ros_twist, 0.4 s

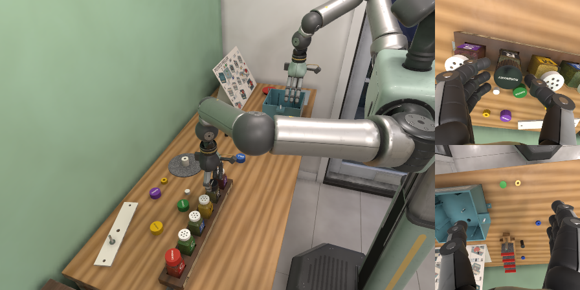R 400 -336 269, 1 0 -100, 0 100 0, 126, tips 0 -75 145, 23 74 147, 0 74 147, -23 74 147. L 602 183 119, -1 0 -100, -12 99 0, 53, tips 0 36 145, 23 -34 147, 0 -35 147, -23 -34 147. Base. Camera 265 858 859, 33 -73 -60, -93 -37 -5

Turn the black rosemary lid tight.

right_twist: {linear: {x: 0.000, y: 0.000, z: 0.000}, angular: {x: 0.00, y: 0.00, z: 0.00}}
right_gripper: {position: 0.126}
right_thumb: {thumb_x: 0.000, thumb_y: 0.000, thumb_z: 0.000}
right_index: {index_x: 0.000, index_y: 0.000, index_z: 0.000}
right_middle: {middle_x: 0.000, middle_y: 0.000, middle_z: 0.000}
right_ring: {ring_x: 0.000, ring_y: 0.000, ring_z: 0.000}
left_twist: {linear: {x: -0.001, y: 0.002, z: -0.001}, angular: {x: 0.00, y: 0.00, z: 0.00}}
left_gripper: {position: 0.049}
left_thumb: {thumb_x: 0.000, thumb_y: -0.010, thumb_z: 0.000}
left_index: {index_x: 0.000, index_y: 0.010, index_z: 0.000}
left_middle: {middle_x: 0.000, middle_y: 0.009, middle_z: 0.000}
left_ring: {ring_x: 0.000, ring_y: 0.012, ring_z: 0.001}
cmd_vel: {linear: {x: 0.000, y: 0.000}, angular: {z: 0.000}}
